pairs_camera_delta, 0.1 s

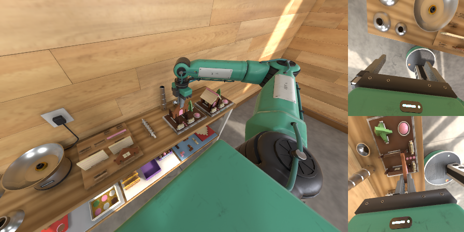R 38 -64 658, 0 70 71, 58 58 -57, 8. L -539 205 196, 0 70 71, 78 -45 44, 110. Base. Camera 600, 0 -70 -71

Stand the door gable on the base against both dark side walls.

R: position x=+15 y=-4 z=+15 rotation rx=+0.2 ry=+0.2 rz=-0.2 grip=-1 | L: position x=+0 y=+0 z=+0 | base forward=+0 left=+0 turn_left=+0.0
